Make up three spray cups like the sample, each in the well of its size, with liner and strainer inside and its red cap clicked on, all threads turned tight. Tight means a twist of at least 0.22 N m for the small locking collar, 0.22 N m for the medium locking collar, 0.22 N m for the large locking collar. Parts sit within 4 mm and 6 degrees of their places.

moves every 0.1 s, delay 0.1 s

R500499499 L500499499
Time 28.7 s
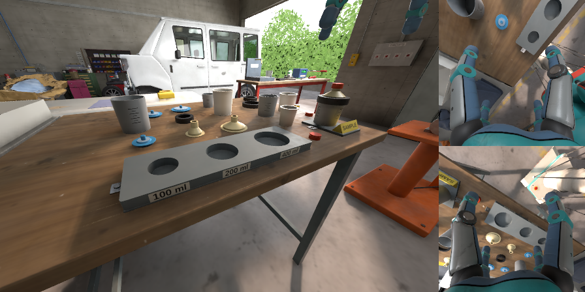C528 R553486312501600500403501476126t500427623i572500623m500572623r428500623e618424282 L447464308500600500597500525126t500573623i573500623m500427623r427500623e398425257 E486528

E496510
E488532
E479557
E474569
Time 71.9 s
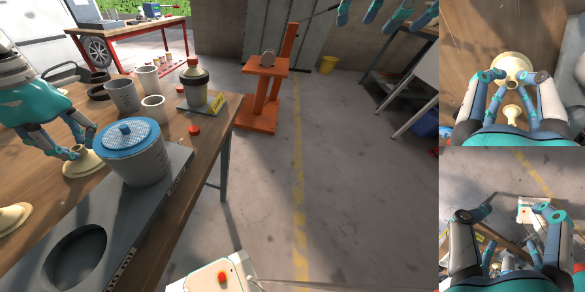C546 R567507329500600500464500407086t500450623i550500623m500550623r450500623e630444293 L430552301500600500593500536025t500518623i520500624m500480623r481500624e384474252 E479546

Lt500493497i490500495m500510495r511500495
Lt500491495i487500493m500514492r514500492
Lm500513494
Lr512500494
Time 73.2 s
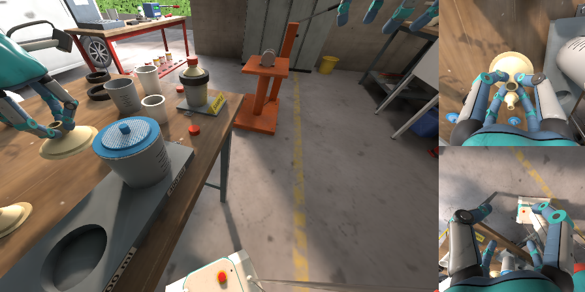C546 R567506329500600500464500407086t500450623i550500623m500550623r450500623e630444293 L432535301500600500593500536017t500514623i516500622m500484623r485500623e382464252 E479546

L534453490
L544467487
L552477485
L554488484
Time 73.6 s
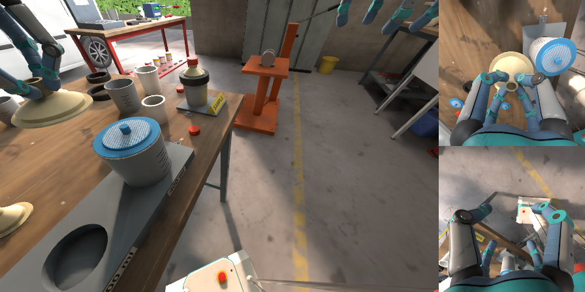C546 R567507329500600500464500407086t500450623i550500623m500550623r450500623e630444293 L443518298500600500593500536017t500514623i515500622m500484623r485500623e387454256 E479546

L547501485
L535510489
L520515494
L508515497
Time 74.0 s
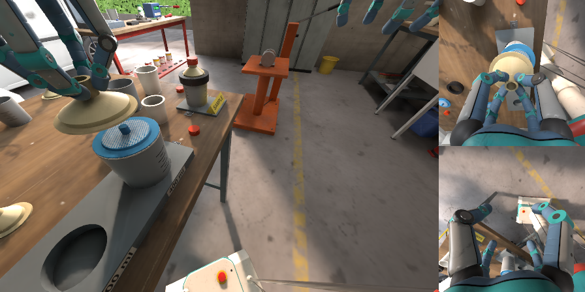C546 R567507329500600500464500407086t500450623i550500623m500550623r450500623e630444293 L465516292500600500593500536017t500514623i515500622m500484623r485500623e399454265 E479546

L502510499
L500505499
hold
hold
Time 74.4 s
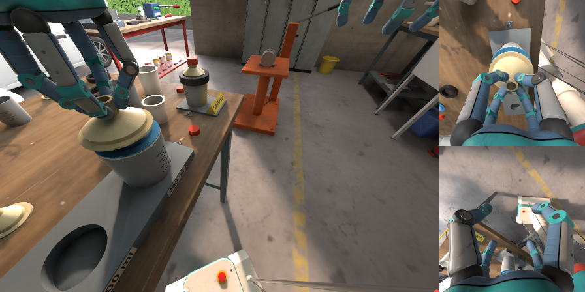C546 R567507329500600500464500407086t500450623i550500623m500550623r450500623e630444293 L467521291500600500593500536017t500514623i515500622m500484623r485500623e401457266 E479546

hold
L500499500
L501501502
L501502503
L502502502
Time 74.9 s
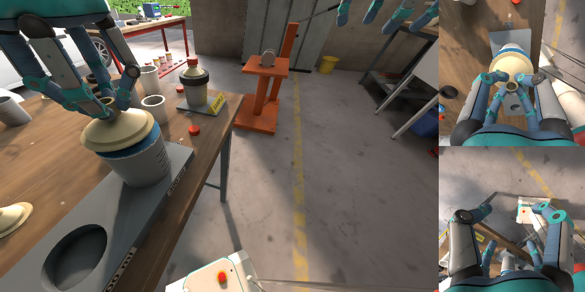C546 R567507329500600500464500407086t500450623i550500623m500550623r450500623e630444293 L467522292500600500593500536017t500514623i515500622m500484623r485500623e401457266 E479546

L501503501
L501503500
L500503500
L500503500
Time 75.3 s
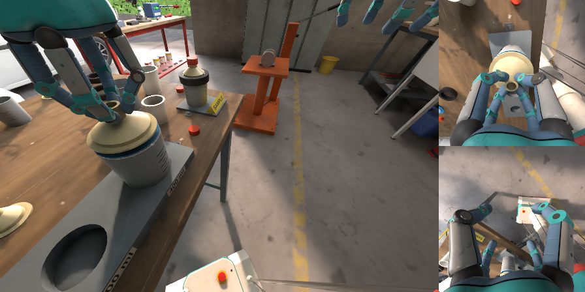C546 R567507329500600500464500407086t500450623i550500623m500550623r450500623e630444293 L468524292500600500593500536017t500514623i515500622m500484623r485500623e401458267 E479546

L500503499
L501503499
L501503499
L500503499
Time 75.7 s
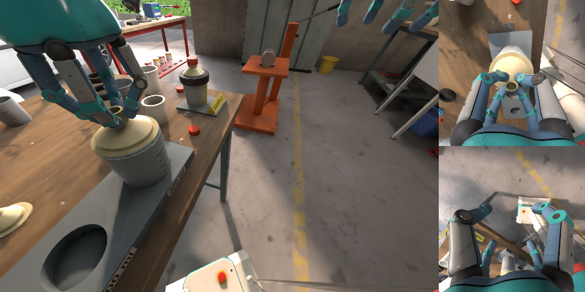C546 R567507329500600500464500407086t500450623i550500623m500550623r450500623e630444293 L468526293500600500593500536017t500514623i515500622m500484623r485500623e401460267 E479546

L500503499
L500498499
hold
hold
hold
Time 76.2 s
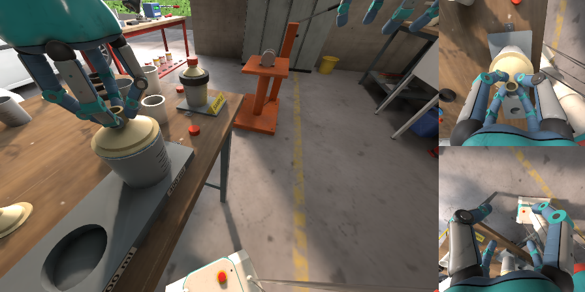C546 R567507329500600500464500407086t500450623i550500623m500550623r450500623e630444293 L468525293500600500593500536017t500514623i516500623m500484623r485500623e402460267 E479546

hold
L500499500
R503500501 Lt500495498i494500497m500507497r506500497
R508502503 L500498499t500499500i499500500m500501500r501500500
R515506507 Lt500501500i501500500m500499500r499500500
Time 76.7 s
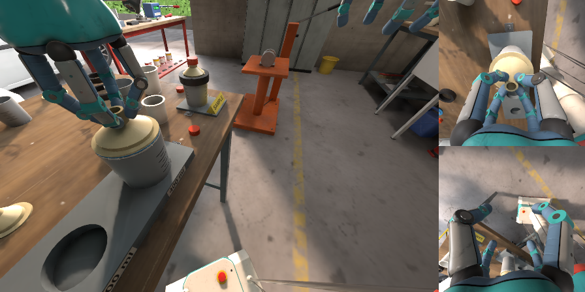C546 R568507329500600500464500407086t500450623i550500623m500550623r450500623e630444293 L468525293500600500593500536018t500514623i516500623m500484623r485500623e402460267 E479546

R523510512 Lt500503500i503500500m500497500r498500500
R528512514 L500497500t500504499i504500499m500497499r497500499
R529512515 L500493500t500508500i507500500m500493500r492500500
R526511514501500499500 L497488498t500515500i515500500m500485500r485500500
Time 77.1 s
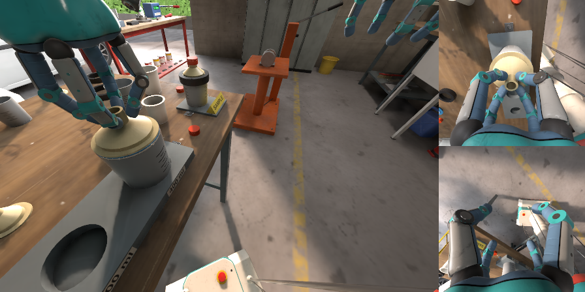C546 R578512334499600499464499407086t500450623i550500623m500550623r450500623e633445290 L467525293500600500593500536024t500518623i519500622m500481623r482500623e401459267 E479546

R520508510 L491482495t500516501i515500501m500485501r483500501
R513504506 L477478490
R506501502 L459478484i506500500m500494500r493500500
L447482479t500502500i503500500
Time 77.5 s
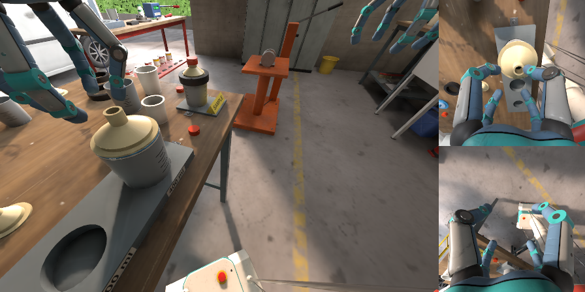C546 R585515338500600500464500407086t500450623i550500623m500550623r450500623e634445287 L460517290500600500593500536055t500534623i533500623m500466623r466500623e397455263 E479546

L442486476
L441489476
L442491476
L442492476
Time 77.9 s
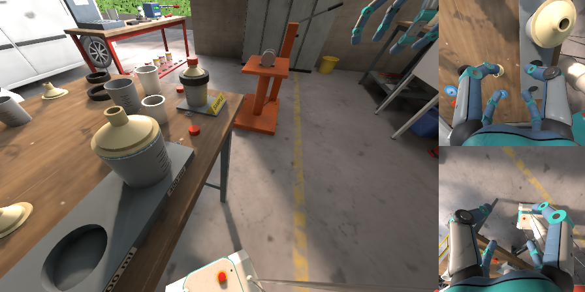C546 R585515338500600500464500407086t500450623i550500623m500550623r450500623e635445287 L436512280500600500593500536058t500535623i535500623m500464623r464500623e377451244 E479546

L441492476e474490438
L441493476e481489438
L441493477
L444493478
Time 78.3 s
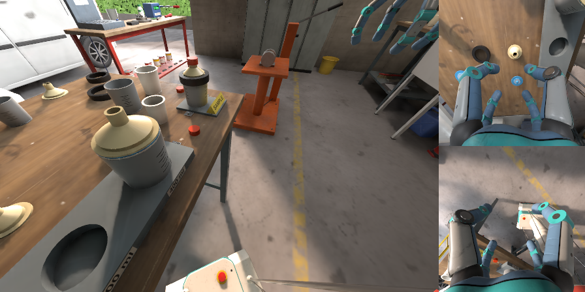C546 R585515338500600500464500407086t500450623i550500623m500550623r450500623e634445287 L411510270500600500593500536058t500535623i535500623m500464623r464500623e366448218 E479546

L451494481
L461495485
L472496489
L483497493
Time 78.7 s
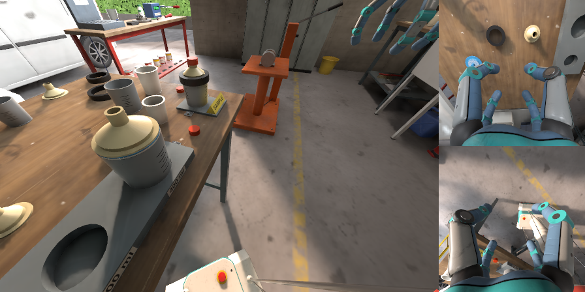C546 R585516338500600500464500407086t500450623i550500623m500550623r450500623e634445287 L391508262500600500593500536058t500535623i535500623m500464623r464500623e364445198 E479546

L493498497
hold
hold
L500499499
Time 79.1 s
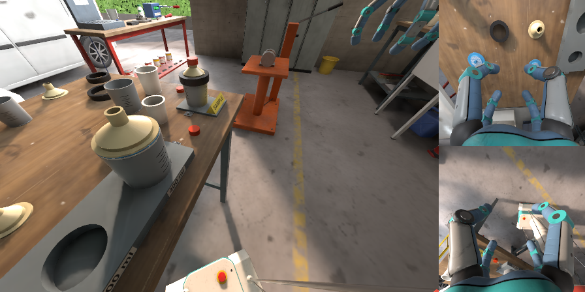C546 R585516338500600500464500407086t500450623i550500623m500550623r450500623e634445287 L388507261500600500593500536058t500535623i535500623m500464623r464500623e364445194 E479546

hold
B500500503
B500500508
B499500516
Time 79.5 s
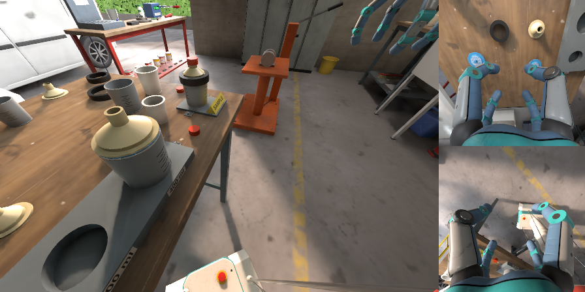C546 R585516338500600500464500407086t500450623i550500623m500550623r450500623e635445287 L388507261500600500593500536058t500535623i535500623m500464623r464500623e364445194 E479546

B498500524
R500498498 B498501531
R499498499 B498502537
B498503542
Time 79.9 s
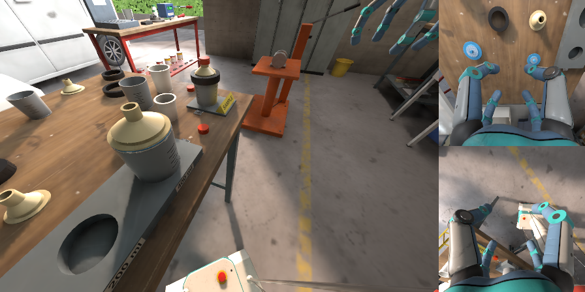C546 R585515338500600500464500407086t500450623i550500623m500550623r450500623e635445286 L388507261500600500593500536058t500535623i535500623m500464623r464500623e363445196 E479546

L499499500 B498503549
R500499500 B497504555
L500499499 B497506560
B497507566
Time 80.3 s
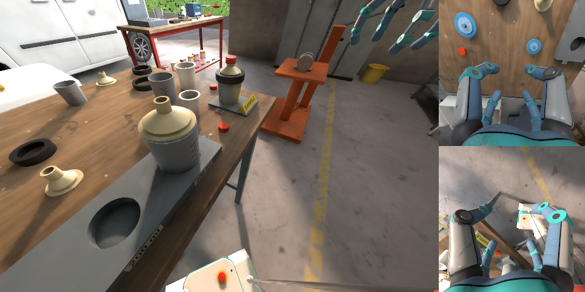C546 R585515339500600500464500407086t500450623i550500623m500550623r450500623e635445286 L388507261500600500593500536058t500535623i535500623m500464623r464500623e363445197 E479546

B496508571
B495509575
R500499500 B495512579
L500499499 B495514583
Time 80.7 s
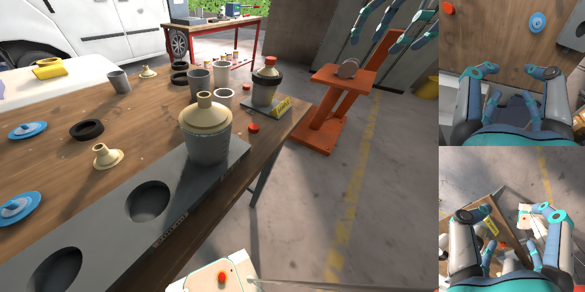C546 R585515339500600500464500407086t500450623i550500623m500550623r450500623e634445288 L388507261500600500593500536058t500535623i535500623m500464623r464500623e364445194 E479546

B494515586
B494517589
L500498499 B494520588
R499499500 B493522588
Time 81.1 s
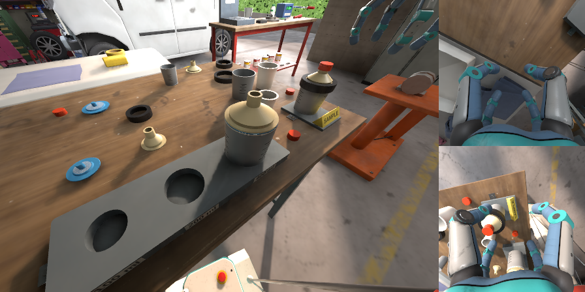C546 R585516339500600500464500407086t500450623i550500623m500550623r450500623e636445284 L388507261500600500593500536058t500535623i535500623m500464623r464500623e363445198 E479546

B493524587
B492526590
B492529588
B492532586
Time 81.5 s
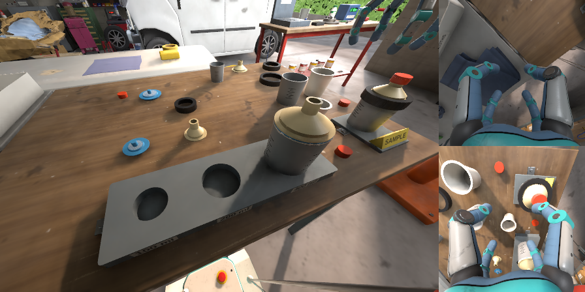C546 R584515339500600500464500407086t500450623i550500623m500550623r450500623e636446285 L388507261500600500593500536058t500535623i535500623m500464623r464500623e363445197 E479546

B493534589
B494536587
B495538586
B497540586
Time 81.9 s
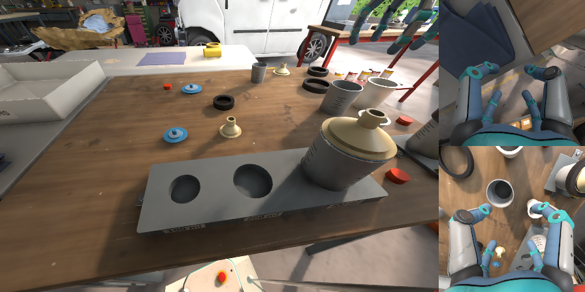C546 R585515339500600500464500407086t500450623i550500623m500550623r450500623e636445285 L388507261500600500593500536058t500535623i535500623m500464623r464500623e363445197 E479546

B499542587
B501543581
R499499500 L499500501 B503544569
B504546554
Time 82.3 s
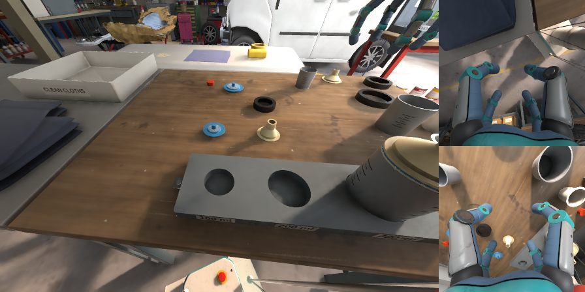C546 R585515339500600500464500407086t500450623i550500623m500550623r450500623e636445284 L388507261500600500593500536058t500535623i535500623m500464623r464500623e363445198 E479546

B504548535
R502499500 L501499502 B503550525
B501550531
B501551534
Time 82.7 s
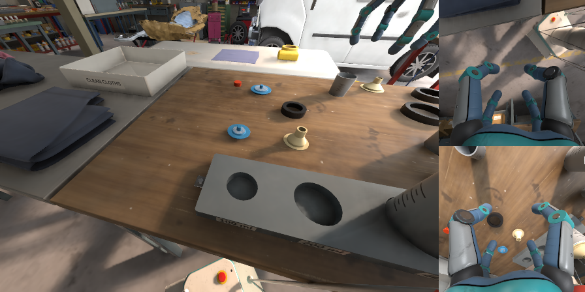C546 R585516338500600500464500407086t500450623i550500623m500550623r450500623e635445286 L388507261500600500593500536058t500535623i535500623m500464623r464500623e364445195 E479546

B501552533
B502553525
R500499500 B502553508
B502554497
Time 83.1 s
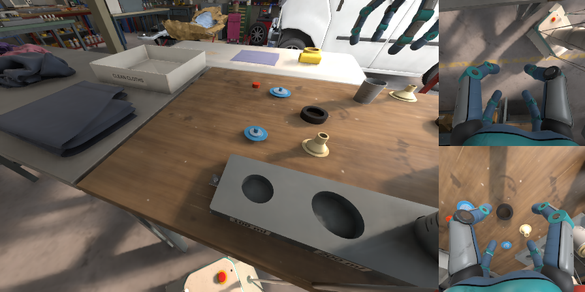C546 R585515338500600500464500407086t500450623i550500623m500550623r450500623e635445287 L388507261500600500593500536058t500535623i535500623m500464623r464500623e364445194 E479546

hold
R501498497 L500498498
hold
hold
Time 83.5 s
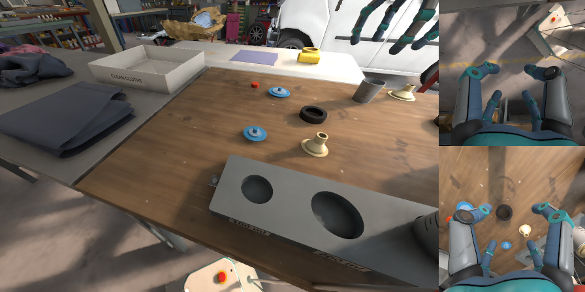C546 R585515338500600500464500407086t500450623i550500623m500550623r450500623e634445288 L388507261500600500593500536058t500535623i535500623m500464623r464500623e364445193 E479546

hold
hold
R500499500
hold
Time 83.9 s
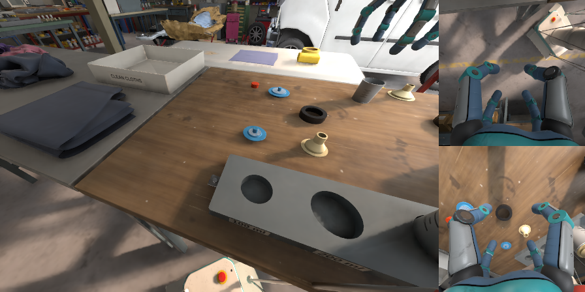C546 R585515338500600500464500407086t500450623i550500623m500550623r450500623e634445287 L388507261500600500593500536058t500535623i535500623m500464623r464500623e364445194 E479546

hold
R501499500 B500500500
R506500504
R512502509
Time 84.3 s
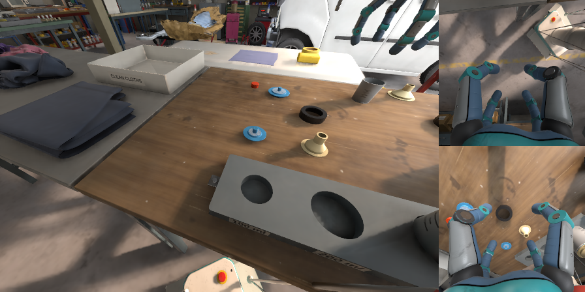C546 R585516339500600500464500407086t500450623i550500623m500550623r450500623e635445287 L388507261500600500593500536058t500535623i535500623m500464623r464500623e364445194 E479546

R523505514
R530508521
R536510527
R542511531
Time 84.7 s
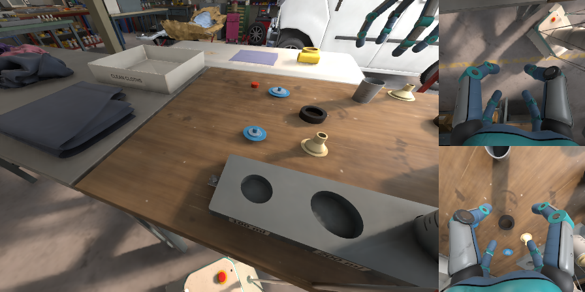C546 R595519346500600500464500407086t500450623i550500623m500550623r450500623e635446287 L388507261500600500593500536058t500535623i535500623m500464623r464500623e364445194 E479546

R545513532
R543515531
R540518529
R533520525
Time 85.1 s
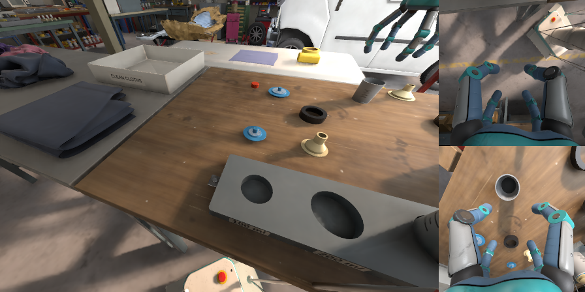C546 R614525359500600499464499407086t500450623i550500623m500550623r450500623e633450292 L388507261500600500593500536058t500535623i535500623m500464623r464500623e364445194 E479546

R523521516
R512520508
R505514503
R502509501
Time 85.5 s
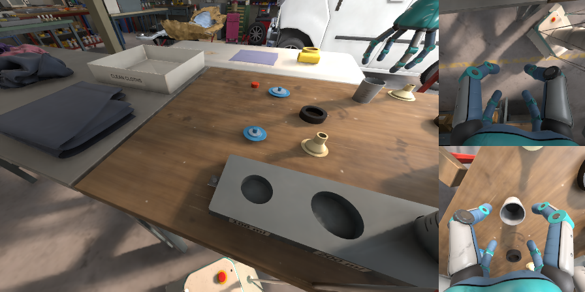C546 R622534366500600500464500407086t500450623i550500623m500550623r450500623e630457297 L388507261500600500593500536058t500535623i535500623m500464623r464500623e364445194 E479546

hold
R500500499
hold
hold
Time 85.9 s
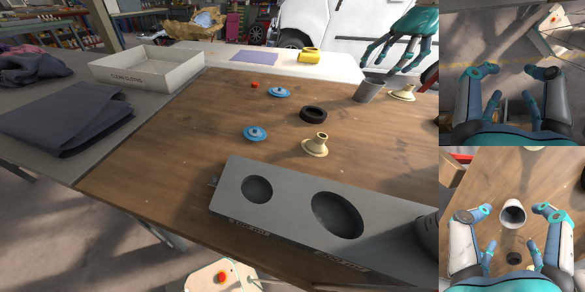C546 R622536366500600500464500407086t500450623i550500623m500550623r450500623e630458298 L388507261500600500593500536058t500535623i535500623m500464623r464500623e364445194 E479546

R501512499t500505500i496500500m500496500r504500500
R501524498t500513500i488500500m500488500r512500500
R501526498i488500500m500488500r512500500
R501519499t500512500i488500500m500488500r512500500
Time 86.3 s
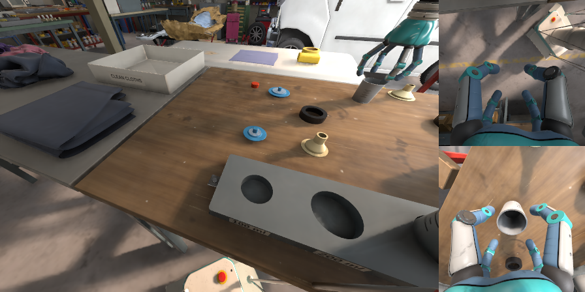C546 R623543365500600500464500407072t500458623i544500623m500544623r456500623e629461298 L388507261500600500593500536058t500535623i535500623m500464623r464500623e364445194 E479546

R500511499t500510500i488500500m500488500r512500500
Rt500503499i496500499m500496499r504500499e498500502
R501500499t500507498i490500498m500490498r510500498
Rt500510497i486500496m500485496r514500496
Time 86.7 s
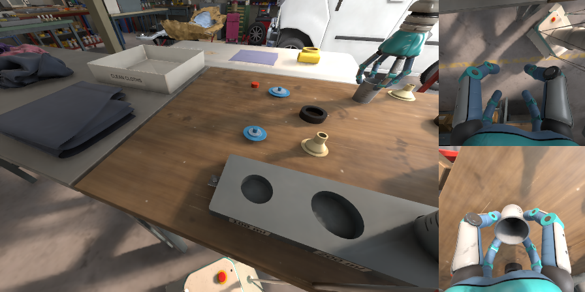C546 R623547365500600500464500407054t500467623i534500623m500534623r466500623e629463300 L388507261500600500593500536058t500535623i535500623m500464623r464500623e364445194 E479546

Rt500511497i486500496m500485496r515500496
hold
R500498500
R499494500
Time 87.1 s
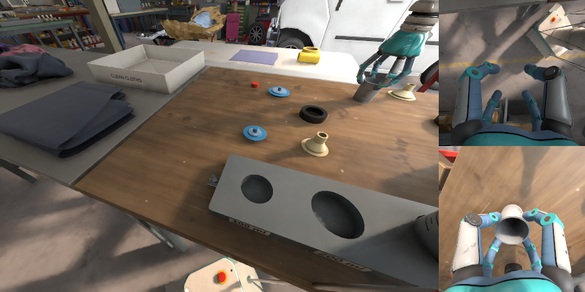C546 R623547365500600500464500407050t500469622i532500622m500533623r468500623e629462300 L388507261500600500593500536058t500535623i535500623m500464623r464500623e364445194 E479546

R497489499
R490485495500497500500
R481482491500493500500
R469482486500491500500
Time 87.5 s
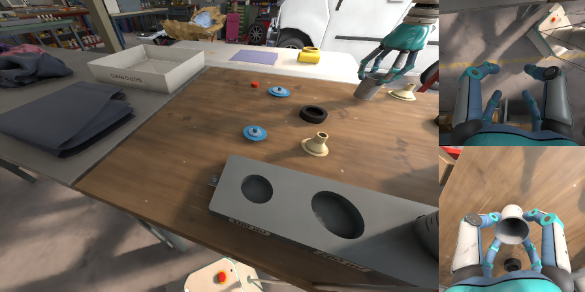C546 R620543364500600500467500406050t500469622i532500622m500533623r468500623e629460299 L388507261500600500593500536058t500535623i535500623m500464623r464500623e364445194 E479546

R459484483500491500500
R450485480500491500500
R446486477500491501500
R444487476500491501500
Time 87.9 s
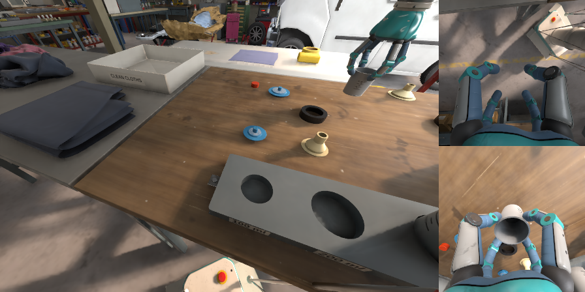C546 R604537358500600500478500402050t500469622i532500622m500533623r468500623e631455296 L388507261500600500593500536058t500535623i535500623m500464623r464500623e364445194 E479546

R443488476500492500500
R443490476500492500500e489499513
R443491475499491500500e486500516
R443491476499491501500e482502519
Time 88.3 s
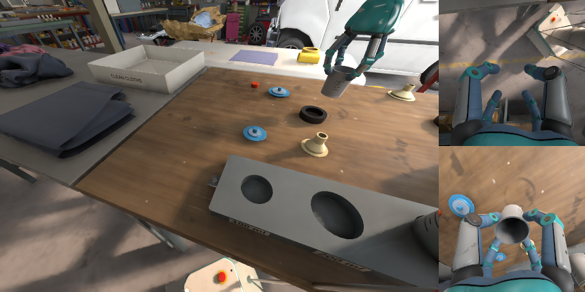C546 R577532347500600501492501400050t500469622i532500622m500533623r468500623e628455299 L388507261500600500593500536058t500535623i535500623m500464623r464500623e364445194 E479546

R443491476499491501500e477503522
R443491476500491500500e473504524
R443491475500492500500
R443491475500492500500
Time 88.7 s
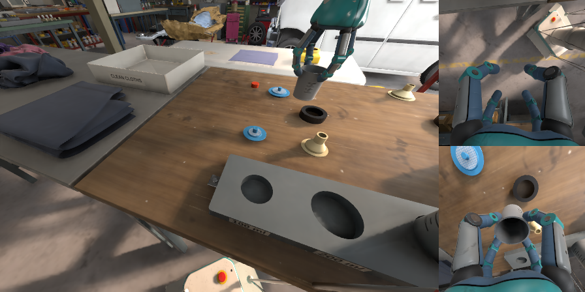C546 R552529337500600500506500400050t500469622i532500622m500533623r468500623e619455308 L388507261500600500593500536058t500535623i535500623m500464623r464500623e364445194 E479546

R443491476500491501500
R443492476499491501500
R444492476499491500500
R451492479500492500500
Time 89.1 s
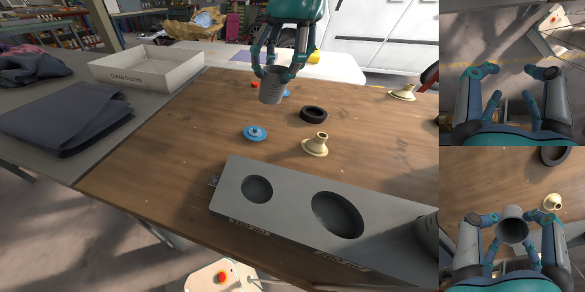C546 R528526327500600500518500402050t500469622i532500622m500533623r468500623e602458319 L388507261500600500593500536058t500535623i535500623m500464623r464500623e364445194 E479546

R459492482500492501500
R470494486500493501500
R479496491500495500500
R489498496
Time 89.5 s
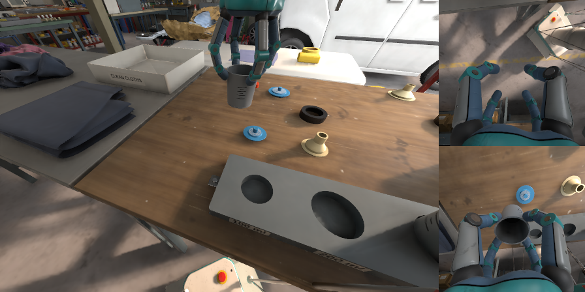C546 R512523320500600500529500404050t500469622i532500622m500533623r468500623e585460325 L388507261500600500593500536058t500535623i535500623m500464623r464500623e364445194 E479546

R497498498
R501499499
hold
hold
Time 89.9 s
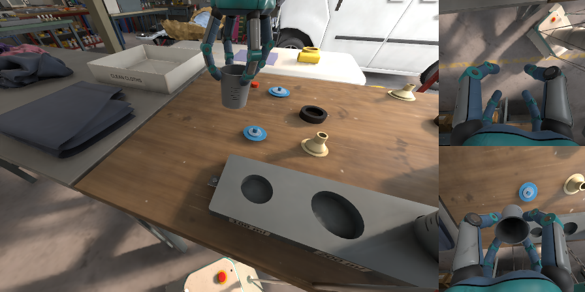C546 R510523319500600500530500405050t500469622i532500622m500533623r468500623e582460325 L388507261500600500593500536058t500535623i535500623m500464623r464500623e364445194 E479546

hold
B496500499
B485500495
B470500491
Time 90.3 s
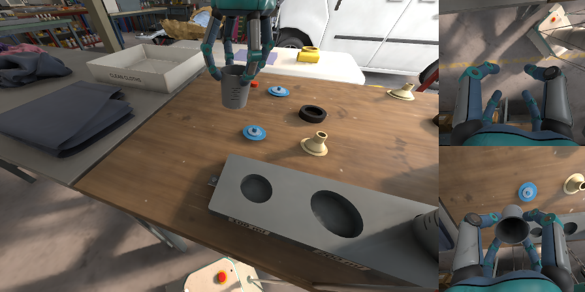C546 R510523319500600499530499405050t500469622i532500622m500533623r468500623e582460325 L388507261500600500593500536058t500535623i535500623m500464623r464500623e364445193 E479546

B457499490
B449499487
B446499482
B449499480
